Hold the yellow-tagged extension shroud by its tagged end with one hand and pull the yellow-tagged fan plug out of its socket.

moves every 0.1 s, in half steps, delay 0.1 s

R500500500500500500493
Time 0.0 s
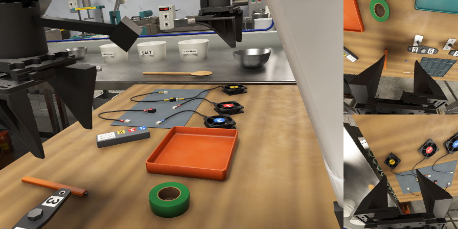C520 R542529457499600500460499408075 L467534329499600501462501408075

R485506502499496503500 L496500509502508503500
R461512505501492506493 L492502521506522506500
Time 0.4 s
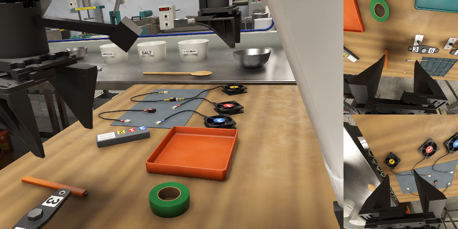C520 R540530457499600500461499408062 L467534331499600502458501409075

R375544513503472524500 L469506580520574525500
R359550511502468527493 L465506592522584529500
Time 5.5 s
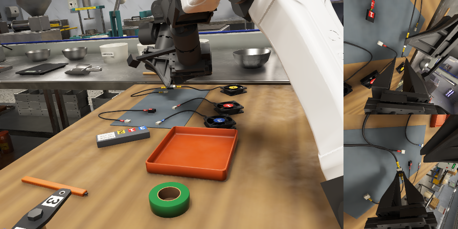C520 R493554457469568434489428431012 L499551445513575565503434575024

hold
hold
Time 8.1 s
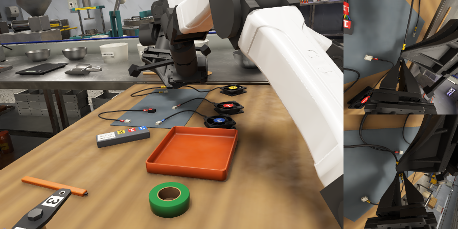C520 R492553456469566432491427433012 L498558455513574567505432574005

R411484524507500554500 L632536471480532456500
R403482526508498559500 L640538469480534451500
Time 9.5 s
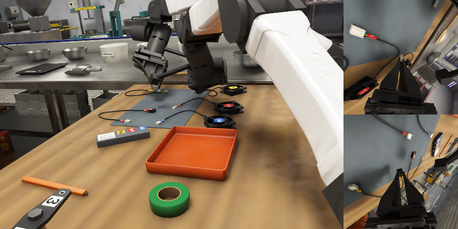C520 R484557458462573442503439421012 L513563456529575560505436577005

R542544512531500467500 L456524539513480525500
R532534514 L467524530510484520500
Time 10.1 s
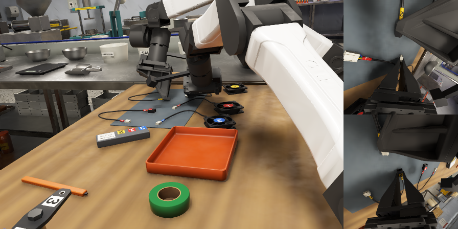C520 R489564459475585453495450413012 L507567461513574566506433574005

hold
hold
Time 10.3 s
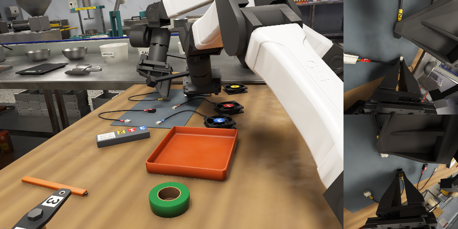C520 R489564459475585453495451413012 L506567461513574566506433574005

hold
hold
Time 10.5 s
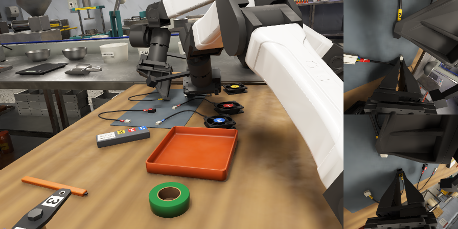C520 R489564459474585453495451413012 L506567462512574566506433574005

R507508508506502494511 L498506501500498500510
hold
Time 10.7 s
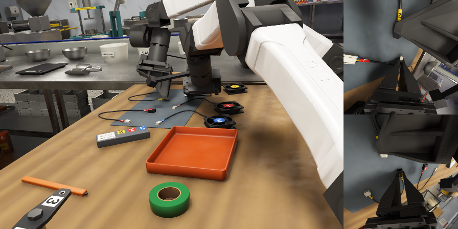C520 R489564459474585453495451413012 L506567462512573567506432573006

L499512494
hold
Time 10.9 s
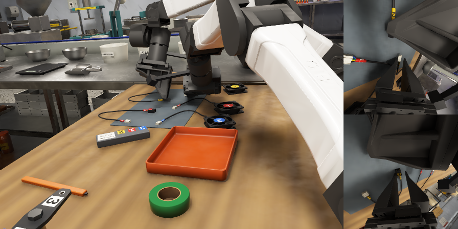C520 R489563458474584452494449414022 L506567463512573568507431572015

R508506514510500497507 L498502489496498498505
R510494520 L497486480
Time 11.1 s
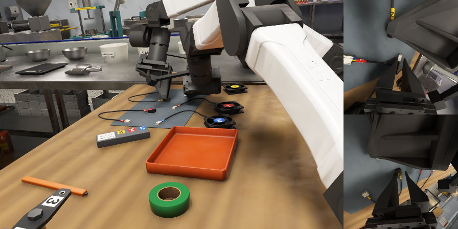C520 R489563457474584451494448415029 L506566463512572568507431572019

R511476533513500499500 L496464463
R515448547515502505500 L496436444
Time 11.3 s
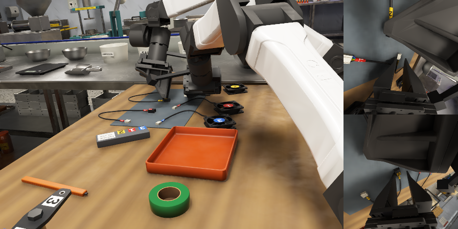C520 R490563458474584452494449414029 L506566462512572568507431572020

R517422551512504509500 L493408434
R520404549513506513500 L490396426
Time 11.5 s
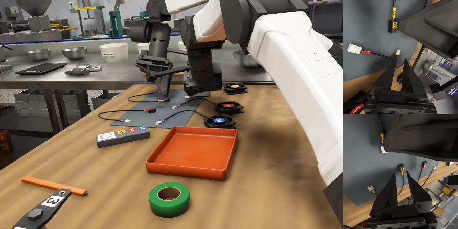C520 R490560462472585456493452412029 L505561458512573567506432573020

R522404543511508514500 L492402430
R522416536510506513500 L495418435
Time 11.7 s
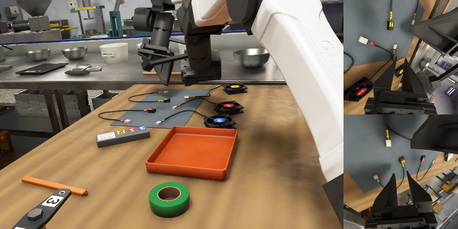C520 R491552466468585459493455411029 L504552453511573568505431573020

R518438526506506510500 L499442449
R515464517506502506500 L503468463
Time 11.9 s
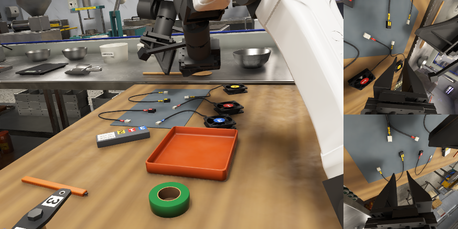C520 R492545469463585462493457410029 L503545448511572568505431572020

R510482508 L505488478
hold
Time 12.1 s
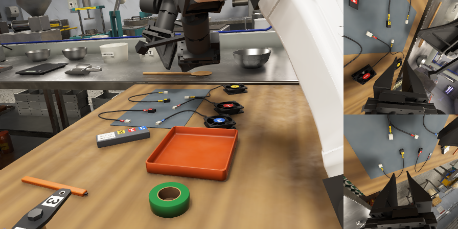C520 R493543470461585463493457410029 L503542446511572568505431572020

hold
hold
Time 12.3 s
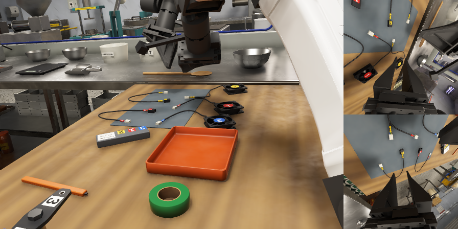C520 R493543470461585463493457410029 L503543445511573567505432573020

hold
hold
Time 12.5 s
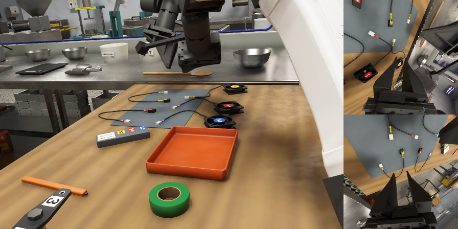C520 R493543470461585463493457410029 L503543445512573567505432573020

hold
hold
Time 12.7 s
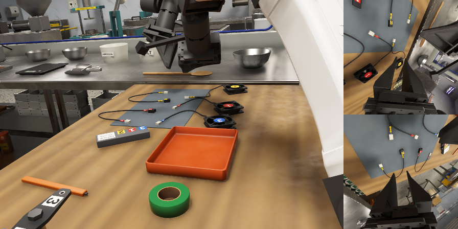C520 R493543470461585463493457410029 L503543445512573567505432573020

hold
hold
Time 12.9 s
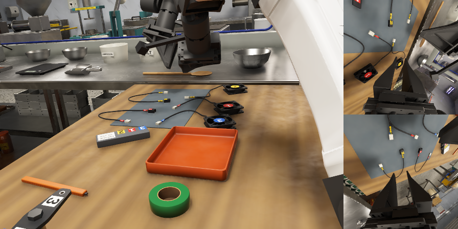C520 R493543470461585463493457410029 L503543445512573567505432573020

hold
hold
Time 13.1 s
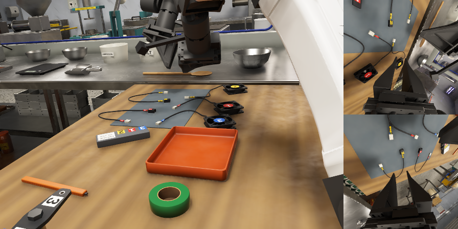C520 R493543470461585463493457410029 L503543445512573567505432573020

done
